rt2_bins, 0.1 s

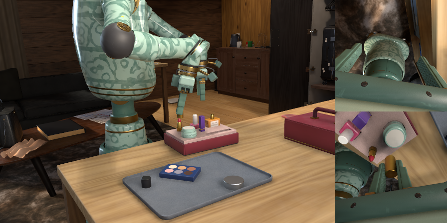R 233 -331 137, -25 0 -97, -2 -100 1, 21. L 347 23 114, 0 0 -100, 0 -100 0, 110. Base. Camera 185 -1395 394, 1 97 -24, 100 -2 -5

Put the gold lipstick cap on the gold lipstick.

0 127 139 129 127 128 121 255 128 128 128 128 128 128 0 128 128 128
